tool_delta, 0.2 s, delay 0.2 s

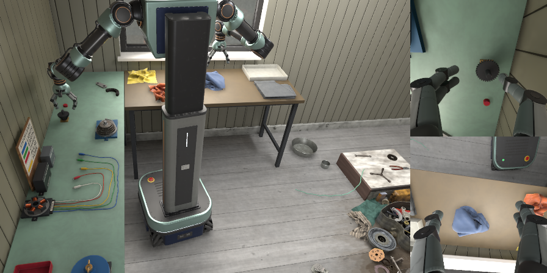R 148 852 1869, 0 100 0, -93 0 -37, 126, tips 0 -75 146, 12 74 147, -12 74 147. L -706 1020 1507, 1 100 0, -98 0 -19, 71, tips 0 45 145, 12 -43 146, -12 -44 146. Base. Camera 1123, 5 61 79, 100 -8 0

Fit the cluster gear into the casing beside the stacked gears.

R500500500500500500500 L488523506499500500501t500500500i500500500m500500500 B500500500
